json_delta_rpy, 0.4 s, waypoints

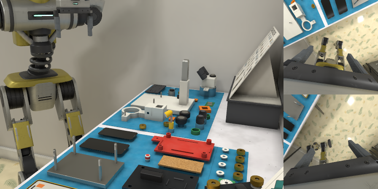R 381 -299 1036, 0 0 -100, 0 -100 0, 110. L 271 66 1096, 0 0 -100, 0 -100 0, 110. Base. Camera 1356 -336 1211, -80 52 -30, 54 84 1

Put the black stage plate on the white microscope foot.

{"right": {"position": {"x": 0.0, "y": 0.2, "z": 0.1}, "rotation": {"roll": 0.0, "pitch": -0.1, "yaw": 0.0}}, "left": {"position": {"x": 0.4, "y": -0.5, "z": -0.2}}, "base": {"forward": 68.5, "left": 8.1, "turn_left": 14.0}}
